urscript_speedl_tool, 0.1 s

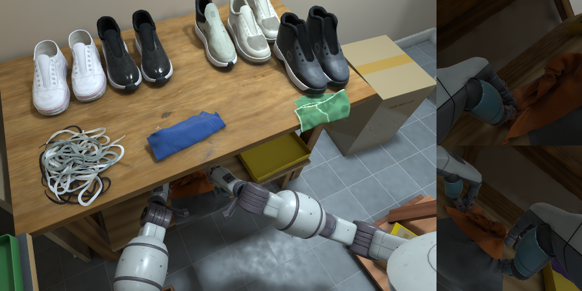R 12 1053 519, -15 96 23, -53 -28 80, 30, tips 21 32 153, 30 83 155, 6 83 154. L -203 1103 544, -7 92 40, 15 40 -90, 0, tips 22 -47 154, 31 -64 155, 6 -61 153. Base. Camera 1495, 1 83 56, 100 -1 0

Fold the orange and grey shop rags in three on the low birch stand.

speedl(in_tool([0.012, 0.021, 0.027, 0.00, 0.00, 0.00]), a=5) # right
rq_move(197) # right
set_thumb([-0.002, 0.025, 0.005]) # right
set_index([-0.004, -0.034, 0.000]) # right
set_middle([0.000, -0.021, 0.000]) # right
speedl(in_tool([0.000, 0.000, 0.000, 0.00, 0.00, 0.00]), a=5) # left
rq_move(255) # left
set_thumb([0.000, 0.000, 0.000]) # left
set_index([0.000, 0.000, 0.000]) # left
set_middle([0.000, 0.000, 0.000]) # left
set_base([0.000, 0.000, 0.00])
